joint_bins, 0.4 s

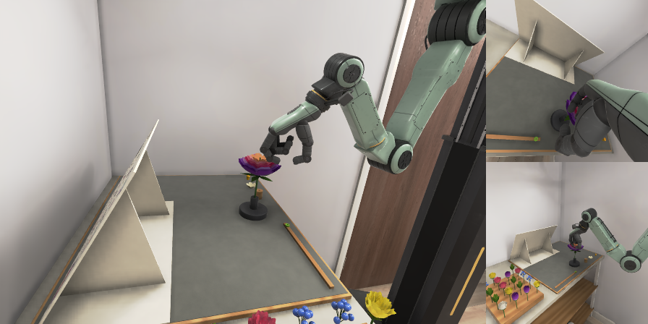R joints -32 15 121 -19 -110 22, 520 226 203, -11 -3 -99, 99 -2 -11, 17, tips 22 32 129, 23 82 130, 8 52 89, -13 49 79. Torso joints 745. Base. Camera 577 836 391, 9 -95 -31, -99 -13 9

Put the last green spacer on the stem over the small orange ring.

92 117 119 83 123 198 27 128 132 129 128 124 129 128 128 130 128 128 129 128 128 128 128
